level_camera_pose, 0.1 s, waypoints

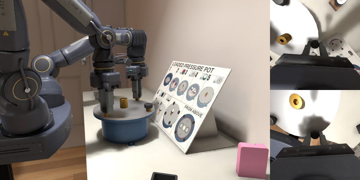R -98 197 632, 0 100 0, 64 0 -77, 29. L 4 196 808, 0 100 0, 41 0 91, 29. Base. Camera 327, -1 21 98, 100 3 0
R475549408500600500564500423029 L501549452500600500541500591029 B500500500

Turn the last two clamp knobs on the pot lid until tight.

R475549408500600500597500474038 L501549452500600500481500598038
